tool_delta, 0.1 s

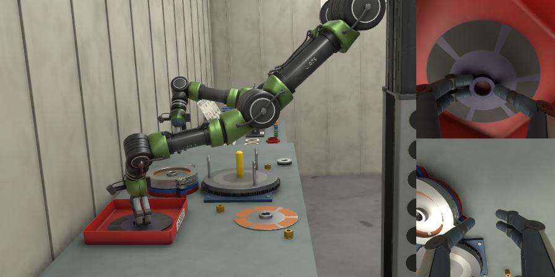R -130 408 1817, -1 100 -3, 13 3 99, 36, tips 0 -28 146, 12 26 147, -12 26 147. L -227 510 1313, 1 100 -3, -38 3 93, 30, tips 0 20 128, 12 -27 131, -12 -27 131. Base. Camera 519, -1 20 98, 100 6 0

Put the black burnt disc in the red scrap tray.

R500500500500500500501t500500500i500501500m500501500 L500500499500500500485t500487494i500515492m500515492 B500500500
